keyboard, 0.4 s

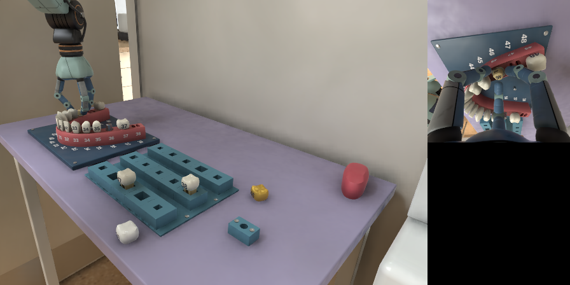R -378 271 839, 3 100 -2, 98 -2 17, 29, tips 0 -24 146, 19 11 146, -19 11 146. Base. Camera 335, 1 40 92, 100 -4 0

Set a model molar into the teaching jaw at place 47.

> r11 z6 index 1 1 0 middle -5 3 0
